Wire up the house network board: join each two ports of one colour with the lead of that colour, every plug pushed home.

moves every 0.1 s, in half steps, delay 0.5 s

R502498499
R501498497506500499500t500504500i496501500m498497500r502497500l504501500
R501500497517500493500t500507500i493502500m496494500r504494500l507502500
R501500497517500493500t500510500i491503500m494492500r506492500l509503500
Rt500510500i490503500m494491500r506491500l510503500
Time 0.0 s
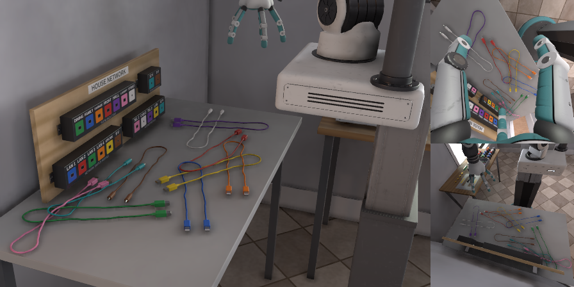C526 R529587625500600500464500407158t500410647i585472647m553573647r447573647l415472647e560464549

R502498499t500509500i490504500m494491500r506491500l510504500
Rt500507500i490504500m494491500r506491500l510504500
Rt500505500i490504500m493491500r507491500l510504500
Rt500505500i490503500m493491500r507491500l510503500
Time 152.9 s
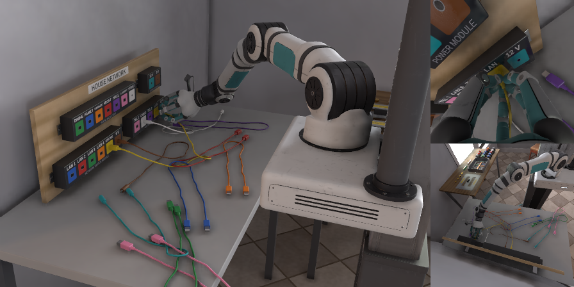C526 R453666662416545530543589484008t500489646i512498645m505512645r494512646l486499646e532577566

Ri478504485m487478484r513478484
R465492508t500518488i477505484m487477483r514477483l524504483
Rt500519488i476505483m488477483r515476482l525504483
Rt500519487i475505482m487476482r515476481l526505482
Rt500520486i474505481m486476481r516475480l527505481
R472494507t500516489i478504484m489479485r514478483l523504484
R480494504t500504495i491500494m497491494r505490493l511500493
R489496501t500491500i505495500m507504501r496503500l496495500
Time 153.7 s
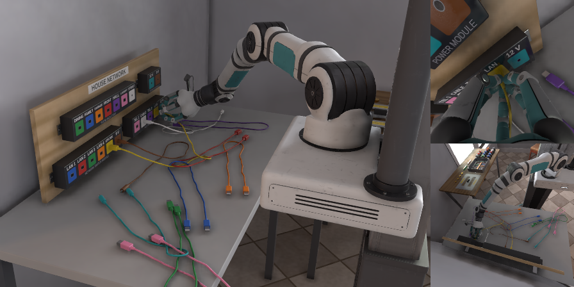C526 R453666662416546530543589484007t500490646i512499645m504511644r494512645l486499645e532577566

R497496499t500488500i509494501m510508502r493507501l492494501
R503496496t500487502i510494502m511509503r492508502l491494502
R504496495t500492502m510508504r491508503
R512494493t500498501i503499501m505504502r495504501l497499501
R518490492m500501500r499501500
R526478490497500490500m498499500r501499500
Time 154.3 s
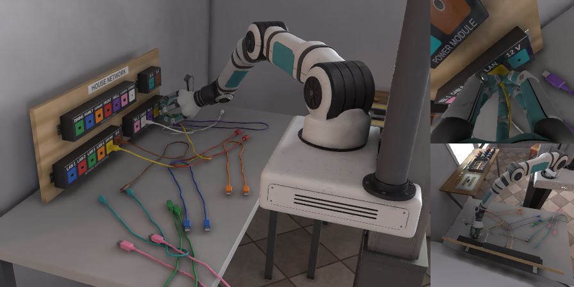C526 R453666662416545530543589485011t500486645i515497645m505511643r494512644l485497645e532576566

R533460486490500474500
R548446480487500464500m499499500
R565446473486500462500r501499500
R571460475489500472500
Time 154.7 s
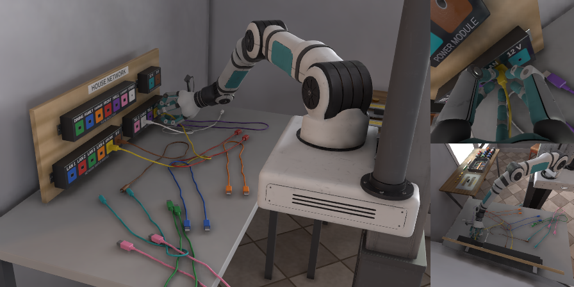C526 R455666662415544530542590485034t500476647i523492647m516520647r485520647l478492647e533574566

R563480477494500485500
R543496483
hold
hold
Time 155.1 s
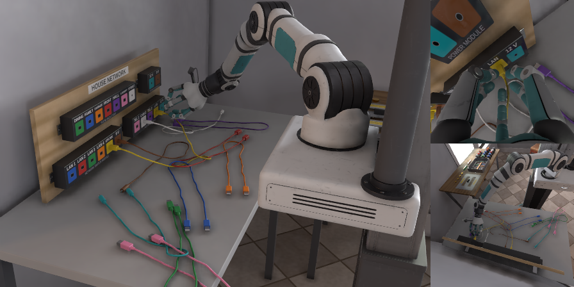C526 R464658658426561527558579479031t500477647i522493647m514519647r486519647l478493647e536556563

hold
hold
B500499500
B500491500
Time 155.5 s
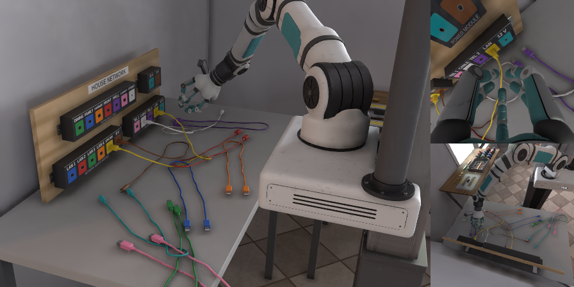C526 R475655655432569524565572476030t500477647i522493647m514519647r486518647l478493647e539549561

B500478500
B500465500
R505502504 B501455500
B501448500
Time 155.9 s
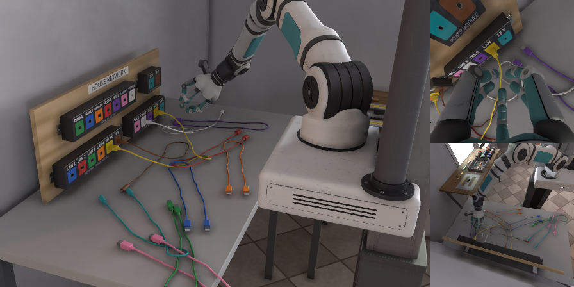C526 R475655655432570524565572476030t500477647i522493647m514519647r486518647l478493647e539549561

B500446500
B500449501
B500455501
B500465500
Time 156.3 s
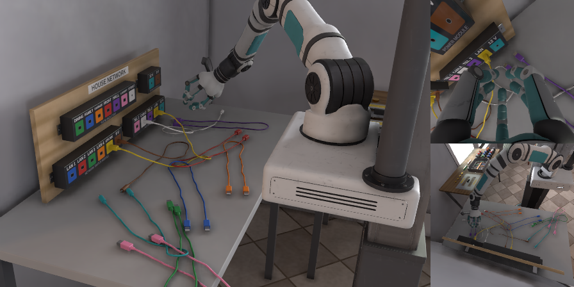C526 R480655667432570524565572476030t500477647i522493647m514519647r486518647l478493647e544549574

B500479500
B500492500
hold
hold
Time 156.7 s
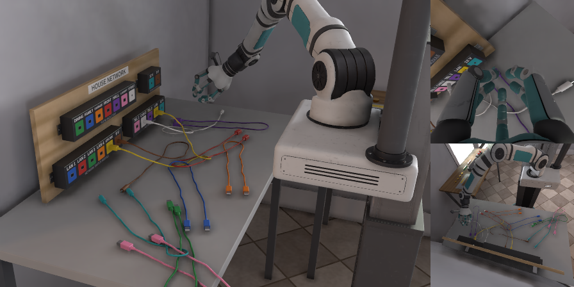C526 R487655689432570524565572476030t500477647i522493647m514519647r486518647l478493647e551549595

hold
hold
hold
hold
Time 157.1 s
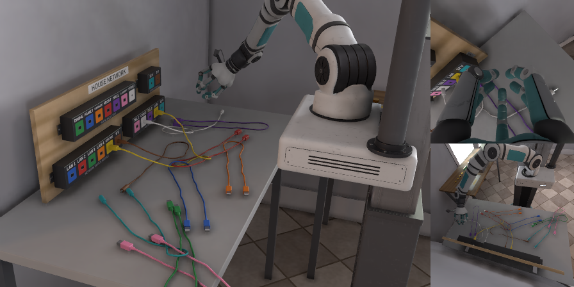C526 R489654693432570524565572477030t500477647i522493647m514519647r486518647l478493647e553548600

hold
R491506475499490494500
R482516451497478486500
R473520435496470480500
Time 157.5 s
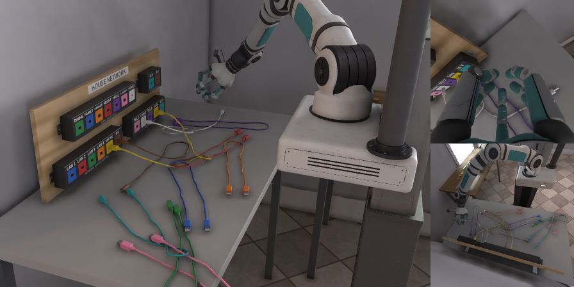C526 R489655694432570524565572476030t500477647i522493647m514519647r486518647l478493647e553549600

R465522433496468477500
R446518457496474481500
R432516485499484489500
R445520501500492496500
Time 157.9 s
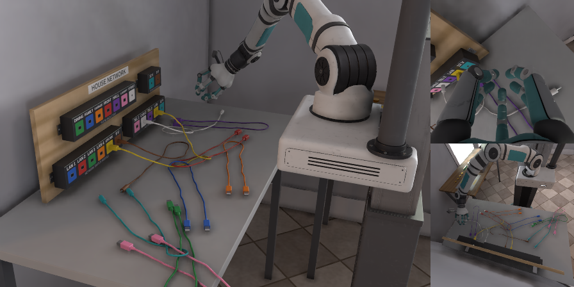C526 R487657689434573518571568481030t500477647i522493647m514519647r486518647l478493647e551548600

R470526503
R489524504
R497518499
hold
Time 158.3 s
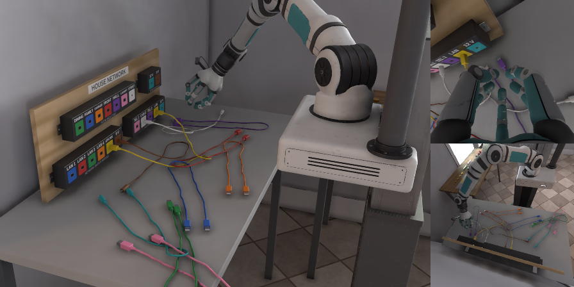C526 R476662679442582505581558494030t500477647i522493646m514519647r486518647l478493647e543552599

R501500497
R502498499
hold
hold
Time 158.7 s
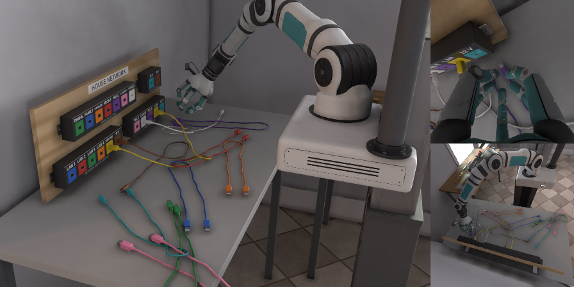C526 R471667680443582504582557495030t500477647i522493646m514519647r486518647l478493647e541559600

hold
R496514500
R489530501
R487534501
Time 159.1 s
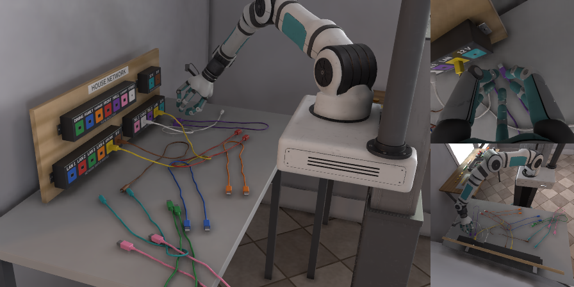C526 R472668680443582504582557495030t500477647i522493646m514519647r486518647l478493647e541559600

R488528500500500500500
R494520497
R499510498
R501502497
hold
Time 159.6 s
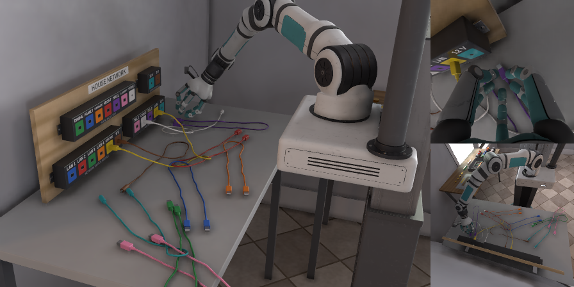C526 R470672681443582504582557495030t500477647i522493646m514519647r486518647l478493647e540564601

hold
hold
R503500498t500504500i497501500m498497500r502497500l504501500
R506500499t500506500i495502500m497496500r503496500l505502500
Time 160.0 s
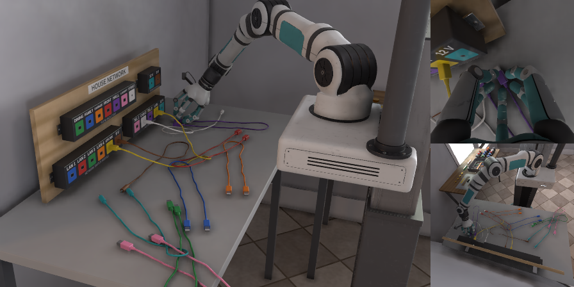C526 R469677681443582504582557495030t500477647i522493646m513519647r486518647l478493647e539568601

R508502498m497496500r503496500l505502500
R508502498t500506500i495502500m497496500r504496500l505502500
R510500497i495502500m497497500r503497500l505502500
R516496496t500509495i489504494m493491494r507491494l512504493
R533492498t500517489i477507485m485481485r514481485l524508484
R549488498t500499501i500500501m499501501r500501501l500500501
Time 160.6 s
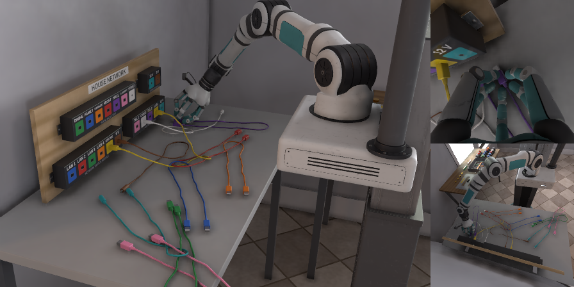C526 R469677681443582504582557495023t500481647i520494647m512516647r488516647l481494647e539568601

R563490497t500495503
R567494497t500495503m501505503r499505503
R570498498m500503502
R569498496m500502501r501502501
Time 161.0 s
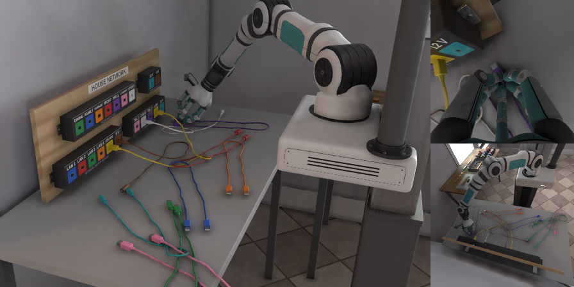C526 R472677681443582504582557495009t500488645i512496645m508510645r492509645l488496645e541566602

R569498496r501501500
R570496498
R570498498m499500499l500500499
R570498498
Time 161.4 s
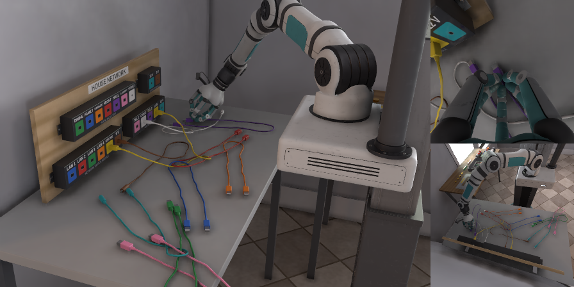C526 R485676681443582504582558495013t500486646i514496647m509512647r491512647l486496647e548560603

R569502496m499499499r502499499
R564506496m498499499
R539506496
R515502498m498499499
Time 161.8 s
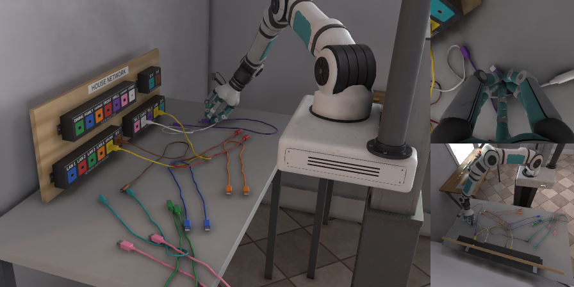C526 R501676681443582504582558495015t500486647i514496647m510513648r491513648l486496647e556557604

hold
hold
Rm497501499r501503500
Rt500498500i501499499m498502499r500505500l498500500
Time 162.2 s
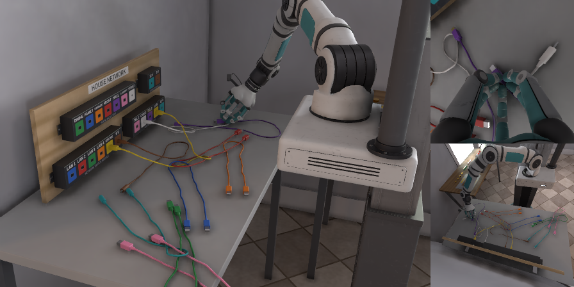C526 R514677680443582504582558495013t500486647i514496647m509512647r491510646l486496646e562555605

R497496499t500495500i505498499m501506499r498509500l495499500
R495494498t500492500i508497499m503510499r495513501l490497500
R495490498t500493500i507498501m504510500r495513502l492497501
R495488498m504507501r494512502l495498501
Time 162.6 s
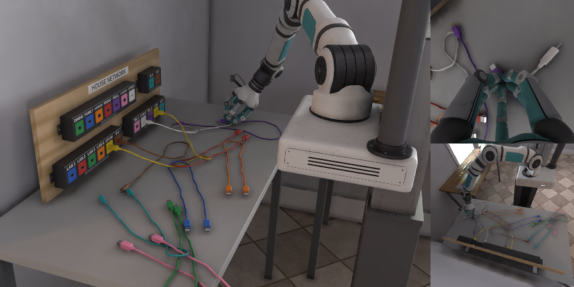C526 R515677680443582504582557495012t500486647i514496647m510511647r491510646l486495646e562556605

R496480497m504504501
R498472497i501500500m502499501r495506502
R501460497r499499501
R501456497m500497500r501495500
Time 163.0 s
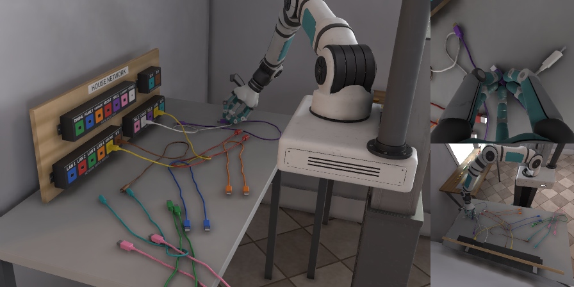C526 R514677681443582504582557495022t500480646i519494646m510516645r490515644l481494646e562555605

R502464499m499498500r502494500
R501478497
Rr501497500
hold
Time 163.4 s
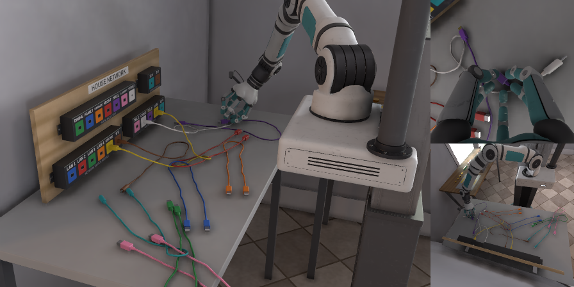C526 R514672681443582504582557495036t500477646i522493647m514521646r484525647l478493647e561551603

hold
hold
R499498498500488488500
R496500500500474475500
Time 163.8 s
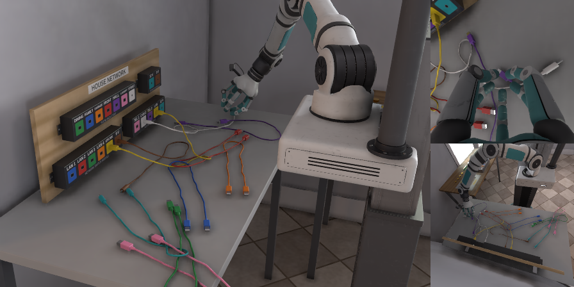C526 R514666681443582504582557495031t500477646i522493647m514519646r486520647l478493647e562548602

R492500502503466464500
R492502502505462460500
R493500499506468465500
R496500500505476472500
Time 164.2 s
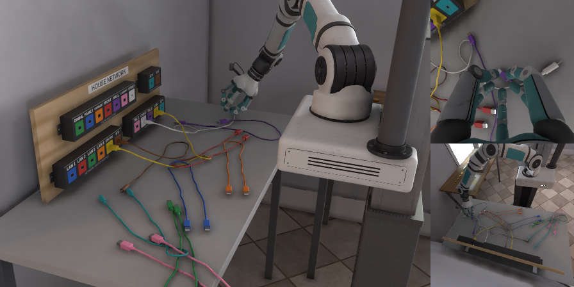C526 R514666680445584502584555498030t500477646i522493647m513519646r486518647l478493647e561548602

R497498499504482482500
R499500498503488489500
hold
hold
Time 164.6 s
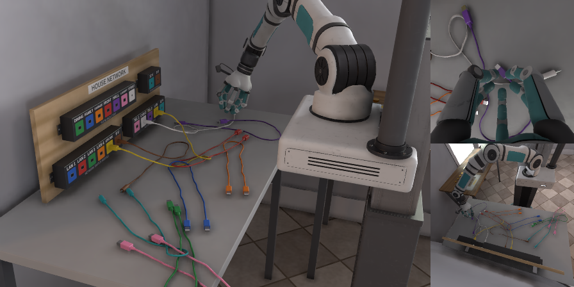C526 R512667681470595493593531522030t500477647i522493647m513519646r486518647l478493647e553552602

hold
hold
hold
R497514495
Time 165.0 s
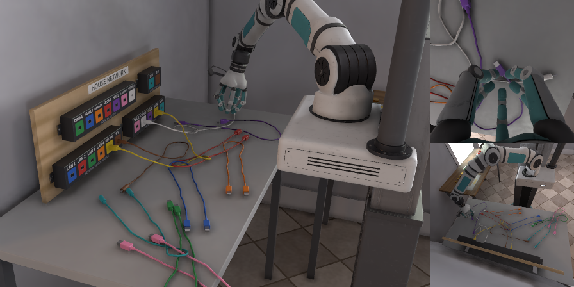C526 R512668681480598493593521531030t500477647i522493647m513519646r486518647l478493647e550554602

R492530493
R489534492501498497500
R489530492503500496500
R493524495503500496500
R495518496503500496500
R498510497
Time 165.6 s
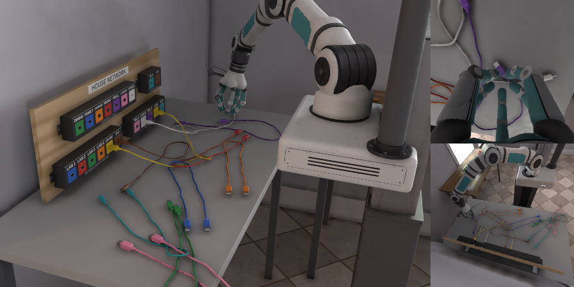C526 R512670681480598493593521531030t500477647i522493647m513519646r486518647l478493647e549556602

R501502497
R502500499
hold
hold
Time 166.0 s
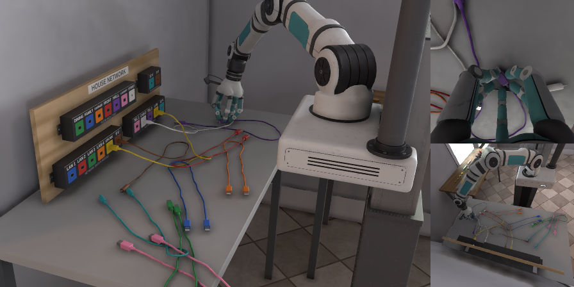C526 R510677680483598494593518532030t500477647i522493647m513519646r486518647l478493647e547559603

Ri499500500r501500500l501500500
R503500498i496501500m498497500r503497500l504501500
R506500499i495501500r504496500l505502500
R506500499i495502500m497496500r503496500l506502500
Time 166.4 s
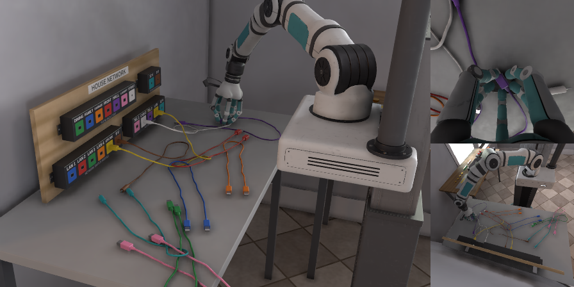C526 R509678680483598495593518532030t500477647i522493647m513519646r486518647l478493647e547560603

Ri495502500m497496500r501499500l506502500
Ri495502500m499500500l506502500
Ri495502499l506502499
Ri499500499m500501499l506502499
